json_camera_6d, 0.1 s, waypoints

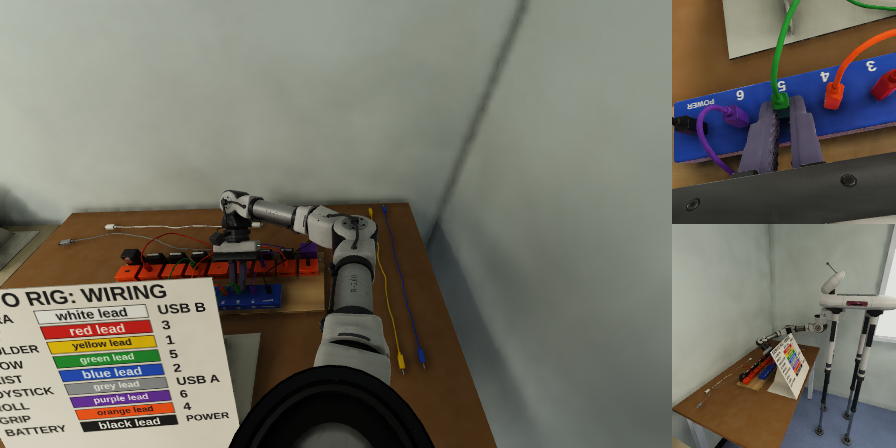R -263 166 694, 3 100 0, -100 3 -3, 11. Base. Camera 1480, 0 -69 -72
{"arm": {"position": [-0.263, 0.166, 0.694], "rotation": [0.030, 0.003, -1.000, -0.999, 0.026, -0.030], "gripper": 0.011}, "base": [0.000, 0.000, 0.000]}

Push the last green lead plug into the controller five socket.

{"arm": {"position": [-0.263, 0.170, 0.698], "rotation": [0.030, 0.014, -0.999, -0.999, 0.023, -0.030], "gripper": 0.000}, "base": [0.000, 0.000, 0.000]}
